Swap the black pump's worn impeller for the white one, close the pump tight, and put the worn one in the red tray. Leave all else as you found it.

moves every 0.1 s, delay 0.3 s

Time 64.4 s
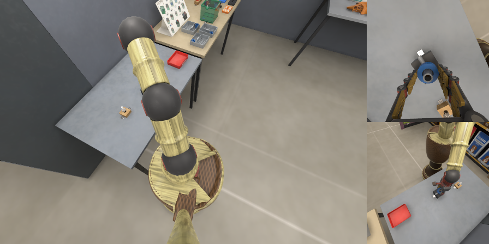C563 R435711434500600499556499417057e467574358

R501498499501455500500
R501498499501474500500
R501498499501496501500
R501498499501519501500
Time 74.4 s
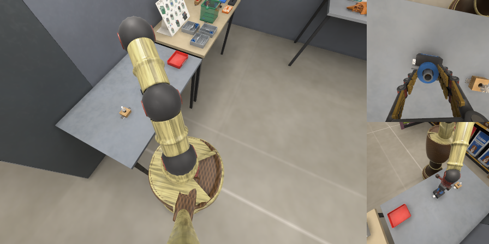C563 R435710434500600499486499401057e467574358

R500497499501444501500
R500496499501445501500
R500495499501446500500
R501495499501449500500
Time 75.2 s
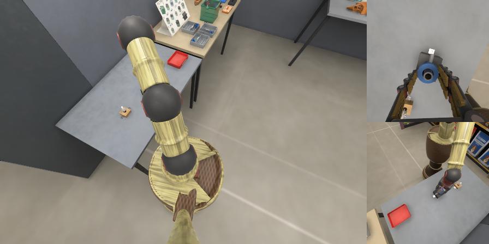C563 R435709434500600500600500494057e467573357

hold
R501496498
R501490499
R500482499
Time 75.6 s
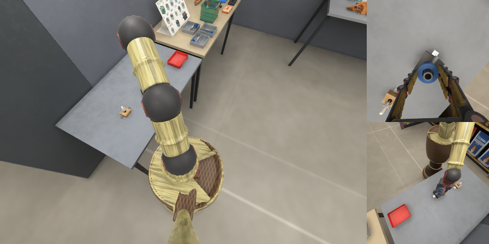C563 R435709434500600500598500518057e467573357

R499474498
R497471496
R486475491500499500500
R472482486499497500500
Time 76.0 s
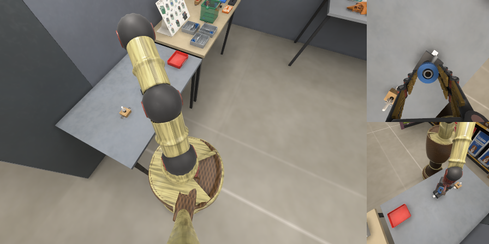C563 R435704434500600500598500518057e468571356

R461490481499495500500
R455495478500494500500
R454499477500494501500
R456503478500494501500
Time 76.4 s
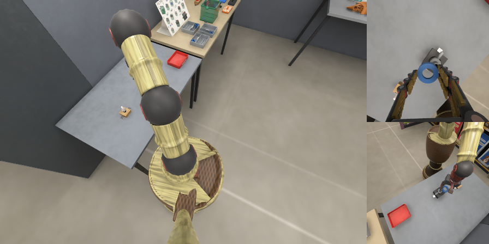C563 R426695430500600500598500521057e465566351

R463511481500494501500
R470521485500495501500
R479532489
R487541493
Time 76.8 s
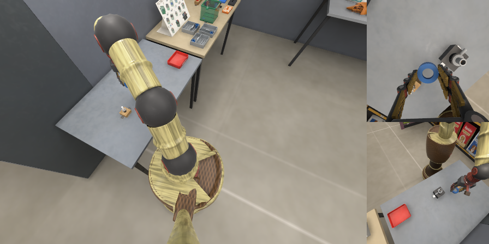C563 R407696421501600500595499530057e457567347

R495546496
R500548499
R502543499
R502534499
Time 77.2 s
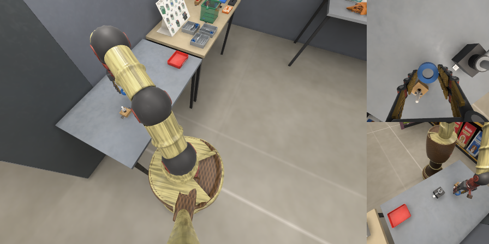C563 R399709417501600499594499533057e449576349

R501521500
R502512499501500500515
R502504499
R501501498
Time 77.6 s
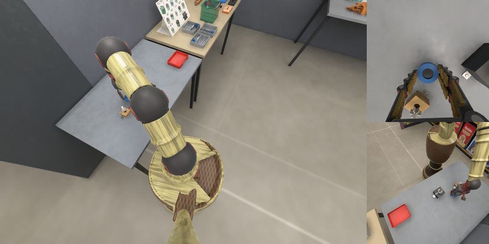C563 R399730416500600499594500533057e445587354

hold
hold
hold
hold
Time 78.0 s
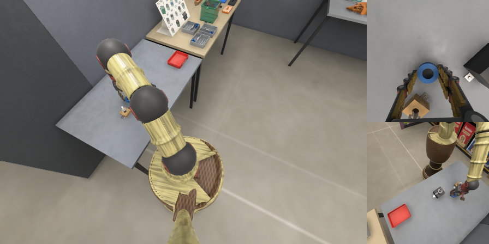C563 R398732417500600500594500533059e444589355

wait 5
R501497499
hold
hold
hold
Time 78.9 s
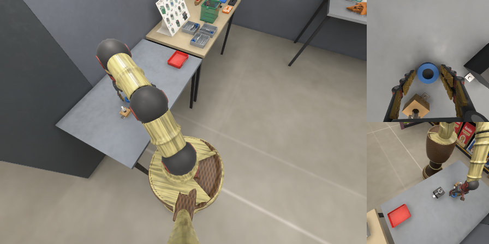C563 R399732417500600500594500533072e444589355

R501489499
R501478499
R501463499
R502453498
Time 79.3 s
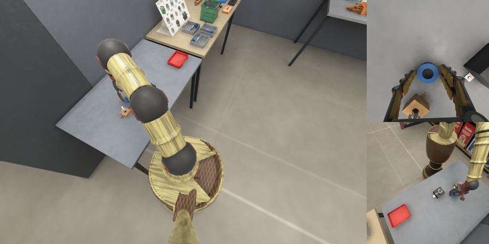C563 R399732417500600500594500533072e444589355

R504448499
R508451501500500500490
R512462502500501500500
R514475502502502500500
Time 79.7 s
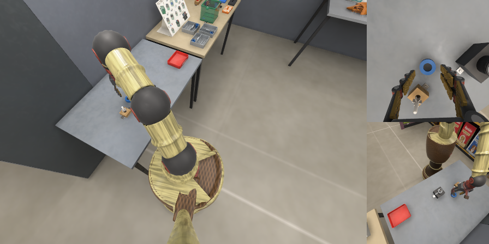C563 R399716416500600501594500533072e447580351

R516484503507504500500
R518487504513507501500
R521489504516508502500
R523491504517508501500
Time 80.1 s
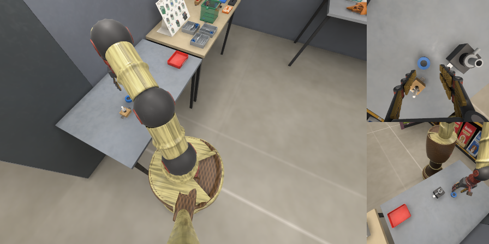C563 R404702418499600504595499531064e453570346

R524494506517509501500
R524496506517509501500
R525497506517509501500
R524497505518509502500
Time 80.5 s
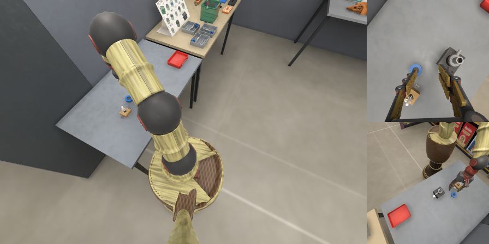C563 R413698421499596527598496519062e459562339

R524497505518509502500
R524497505517509502500
R523497505517509501500
R522498505516508501500
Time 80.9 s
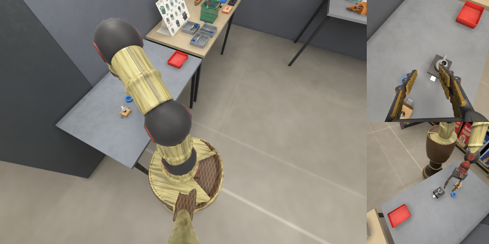C563 R423698424501587550600496505062e464561330

R516498504513506501500
R511497502509505501500
hold
R502498499502501500500
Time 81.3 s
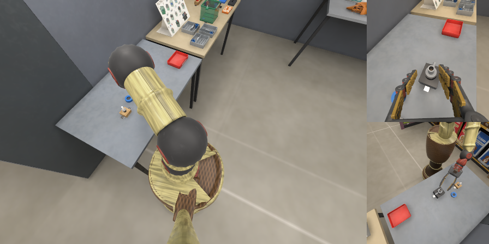C563 R432698427506574568600499492062e471570321

hold
hold
R502503502500500500478
R503509504
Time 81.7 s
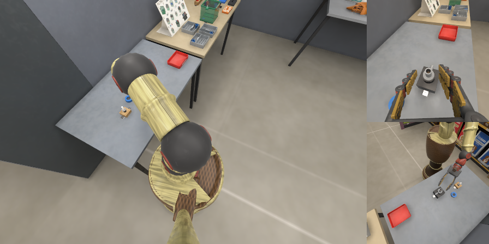C563 R434697427508569572599500489062e472574318

R502513506
R501513507
R502512506
R502508504
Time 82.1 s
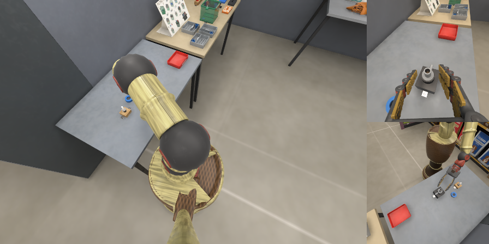C563 R435701429508569571599500489062e472576320

R501503502
hold
hold
R501498498501500500460
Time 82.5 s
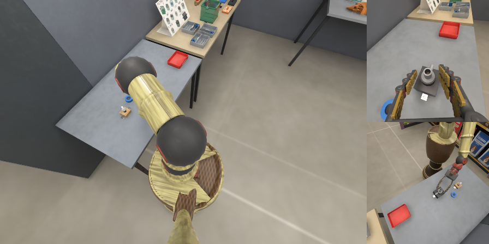C563 R435706431508570571599500489062e470580323

R501498499501500500460
R501498499500500500466
hold
hold
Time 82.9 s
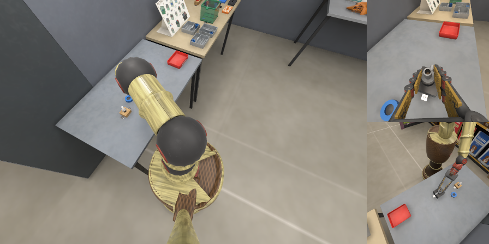C563 R435706431508569572599500489030e470581323

hold
hold
hold
R501491499
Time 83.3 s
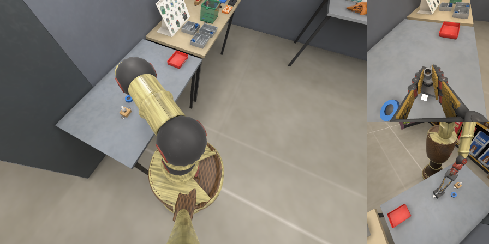C563 R435706432508569572599500489022e470581323

R501481499
R501470498
R501465497
R499468492500500500500
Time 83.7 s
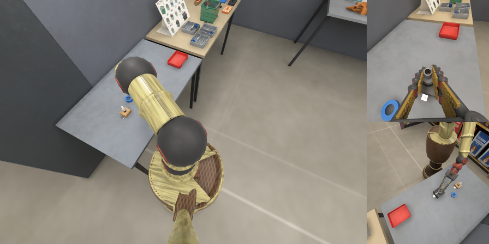C563 R435704431508569572599500489022e471580322

R497476485
R492484473500497500500
R488489460500494500500
R487495453500493500500
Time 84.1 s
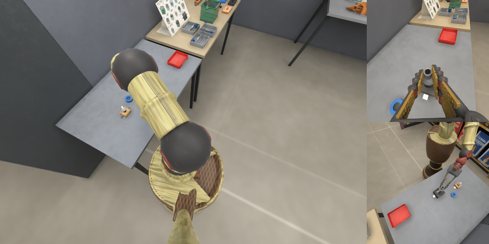C563 R434691429508569572599500489022e473571318

R487501452500492500500
R488511458499492500500
R490519465499494500500
R492529474499496500500e493512500
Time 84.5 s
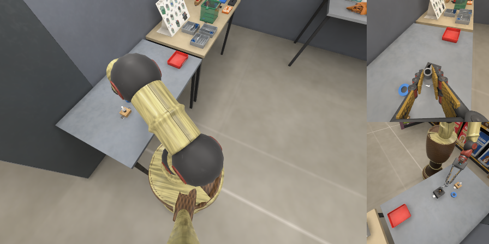C563 R429688413502569573600500498022e477566308

R495537483500498500500e482514511
R498544492e476517519
R499545497e472522523
R501540498e475519523
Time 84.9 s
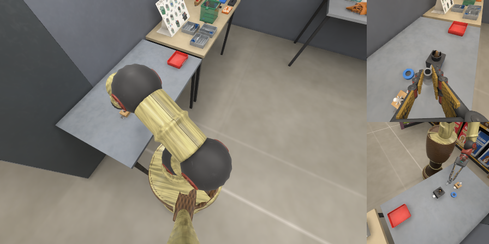C563 R425698400497569572600500505022e477568303

R501531499e481518518
R501520499
R502512498500500500520
R501502499
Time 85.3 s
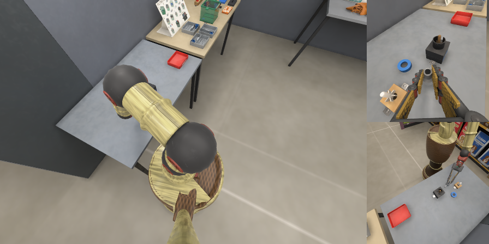C563 R425717398497569572600499505022e467577311

R501500499
hold
hold
hold
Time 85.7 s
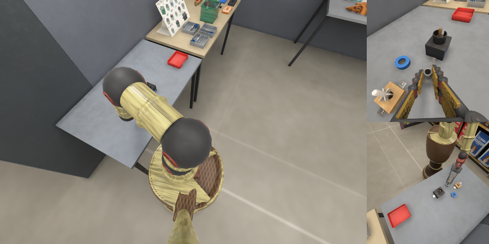C563 R425722398497569572600499505022e464581314

hold
hold
hold
hold
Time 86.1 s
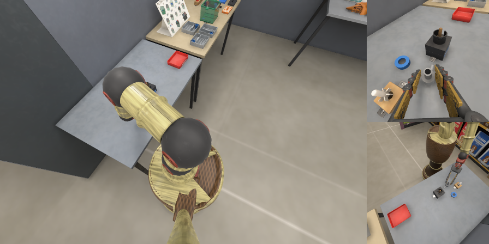C563 R425722398497569572600499505042e464581314

R501491499
R501481499
R502468501
R503461504500500500504
R503465509
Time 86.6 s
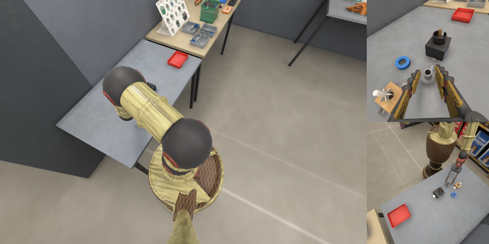C563 R425721398497569572600499505042e464580314

R504473513498501500500
R505481515493502500500
R506486516489502500500
R507491519486503500500
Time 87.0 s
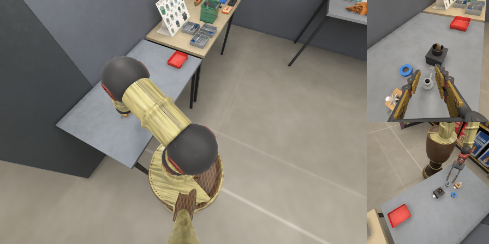C563 R426706401496569572600500506042e469570311

R508493522484503500500
R507495522484503500500
R507497521485503501500
R507499519486503500500
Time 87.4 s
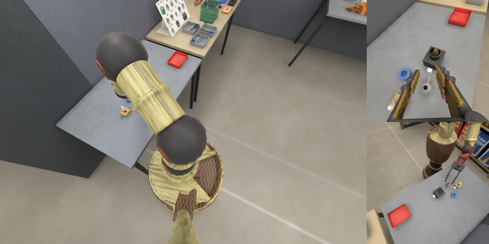C563 R428701408498579561600501502046e469561318

R507499518487503500500
R507499517487503500500
R507498519486502501500
R506498522484502501500
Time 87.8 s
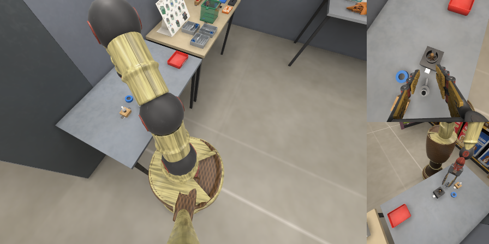C563 R431700417500592539600501497046e465552334

R506498523483503501500
R506498522484503501500
R505498517488502501500
R504498511492501501500
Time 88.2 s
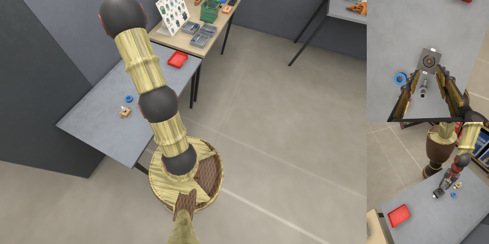C563 R434700427501598518600500492046e466555346

R503498504495501501500
hold
hold
hold
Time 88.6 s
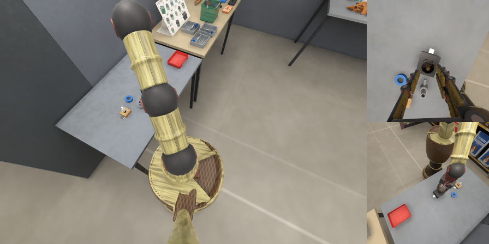C563 R435700433500600500599500489046e467563356

R501503500501500500480
R501509500
R501514499
R500514499
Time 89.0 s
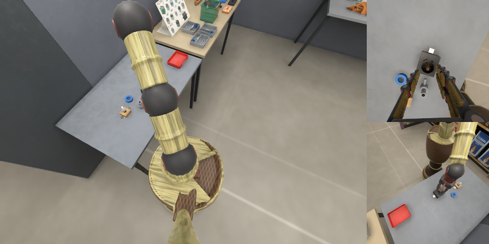C563 R435700434500600500599500489046e467564357

R500512499
R501509499
R501505498
hold
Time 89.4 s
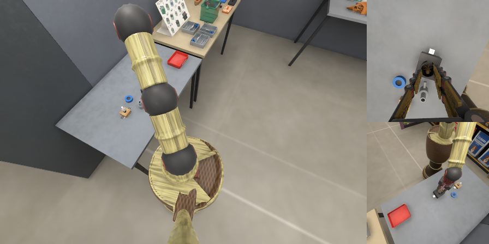C563 R435706434500600500599500489034e466567359

hold
R501497499500500500474
hold
hold
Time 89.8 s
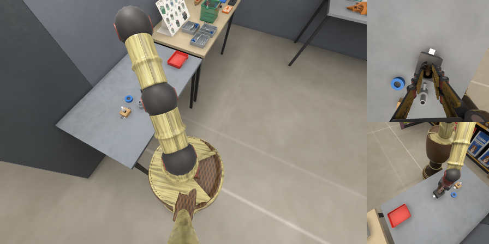C563 R435709434500600500599500489026e466569361

hold
hold
hold
hold
hold
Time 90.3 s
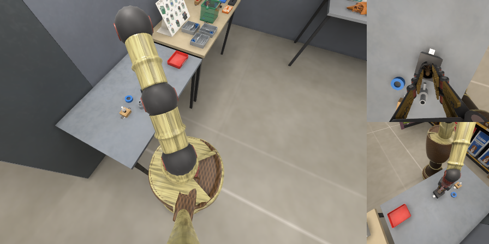C563 R435709434500600500599500489026e466569361

hold
hold
hold
hold
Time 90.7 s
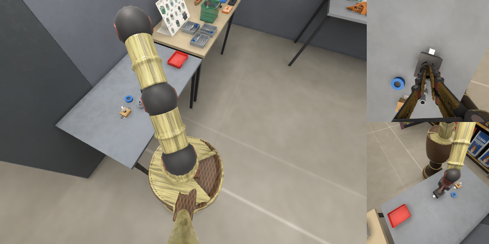C563 R435709434500600500599500489010e466569361

hold
hold
R500489499
R500479499
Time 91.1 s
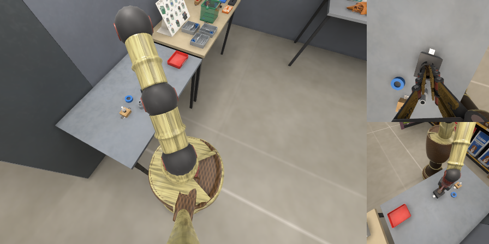C563 R435709434500600500599500489009e466569361

R501467498
R502462499
R506465506
R511474515501501499500
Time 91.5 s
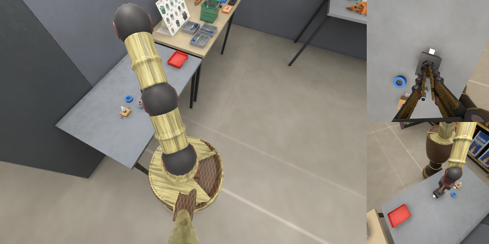C563 R435704434500600500599500489009e467567359

R519484530507503498500
R526491541513504496500
R529494546516505495500
R529495547518506495500
